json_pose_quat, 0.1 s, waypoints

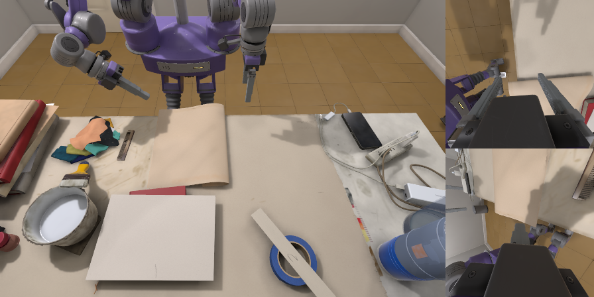R 308 -99 103, -1 70 -71, 1 -71 -70, 0. L 320 244 140, 0 0 -100, 100 2 0, 80. Camera 889 144 629, -56 3 -83, 3 100 1
{"right": {"position": [0.308, -0.099, 0.103], "rotation": [0.381, -0.924, -0.006, 0.002], "gripper": 0.000}, "left": {"position": [0.320, 0.244, 0.140], "rotation": [0.003, 0.701, 0.713, 0.000], "gripper": 0.080}}

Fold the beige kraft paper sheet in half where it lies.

{"right": {"position": [0.282, -0.124, 0.125], "rotation": [0.384, -0.923, 0.000, 0.002]}, "left": {"position": [0.314, 0.251, 0.146], "rotation": [0.000, 0.701, 0.713, 0.000]}}
